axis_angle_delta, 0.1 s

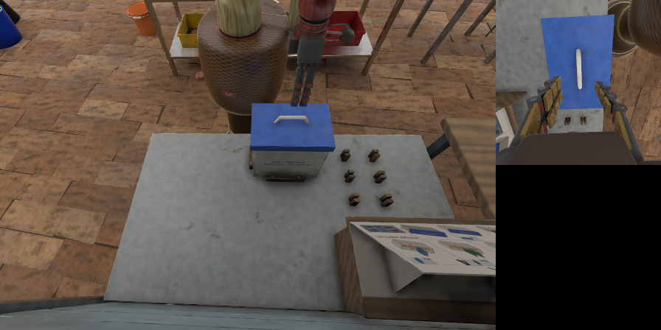R 325 288 351, 1 0 -100, -96 -28 -1, 60. Base. Camera 838 325 821, -44 -18 -88, -32 95 -4

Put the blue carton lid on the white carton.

done
